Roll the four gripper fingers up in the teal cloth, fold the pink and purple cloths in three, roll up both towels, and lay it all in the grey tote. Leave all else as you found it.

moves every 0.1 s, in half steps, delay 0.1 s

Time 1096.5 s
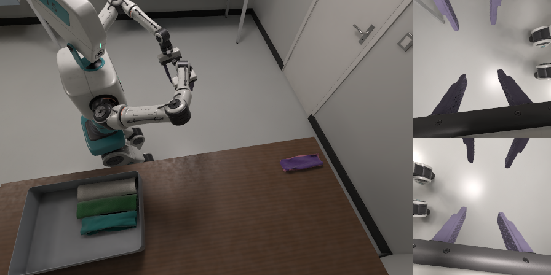C560 R485734464499595531588486546070e485660369 L471734491525595482412514454070e392652542

B543500500
B547500500
B550500500
B553500499
B557500499
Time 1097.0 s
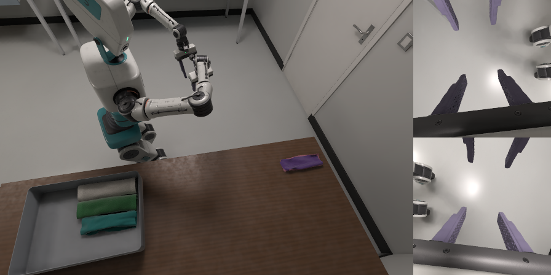C560 R508734476499595531588486546070e509660381 L494734503525595482412514454070e416652554

B560500500
B562500500
B565500500
B567500499
B569500499
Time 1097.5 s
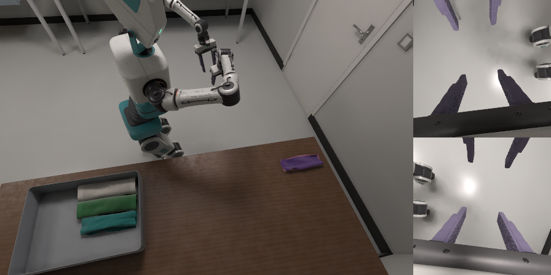C560 R539734492499595531588486546070e540660397 L525734519525595482412514454070e447652571

B570500500
B572500500
B573500500
B573500499
B574500499
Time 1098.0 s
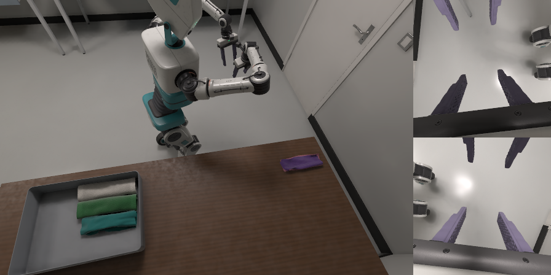C560 R574734511499595531588486546070e575660416 L560734537525595482412514454070e482652589

B574500500
B574500500
B574500499
B573500499
B572500500
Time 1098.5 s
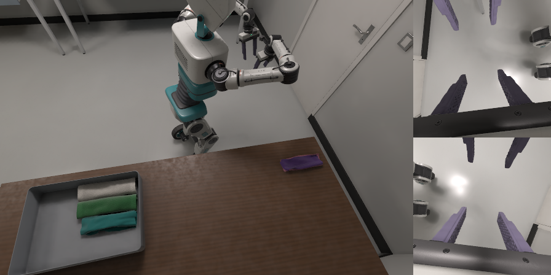C560 R611734530499595531588486545070e611660434 L597734556525595482412514454070e519652608

B571500500
B569500500
B567500499
B566500499
B564500500
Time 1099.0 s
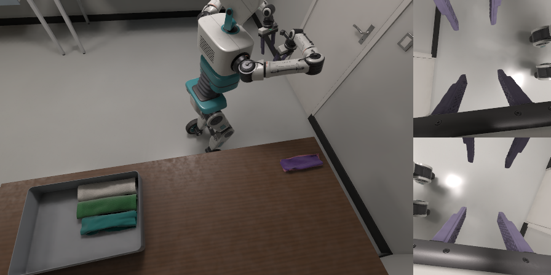C560 R644734547499595531588486545070e644660452 L631734574525595482412514455070e553652626

B561500500
B557500500
B554500499
B552500499
B549500500
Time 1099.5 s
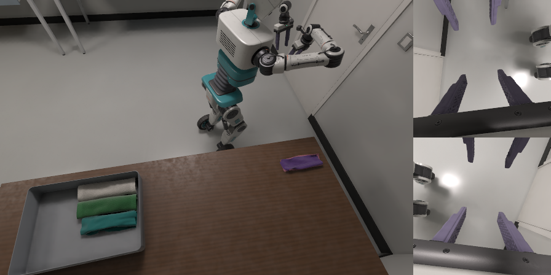C560 R672734561499595531588486545070e672660466 L659734588525595481412514455070e581652640

B544500500
B540500500
B537500500
B533500500
B528500500
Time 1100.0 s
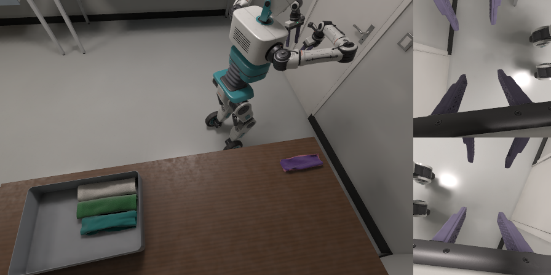C560 R692734571499595531588486545070e692660476 L678734598524595481412514455070e600652650

B524500500
B520500500
B515500500
B510500500
B506500500
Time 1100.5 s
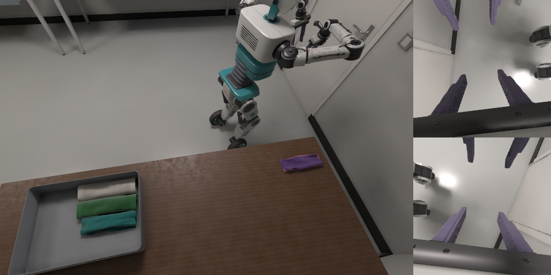C560 R701734576499595531588486545070e700660481 L687734603524595481412514455070e609652655

B502500499
B501499495
B501499490
B502500484
B503501478
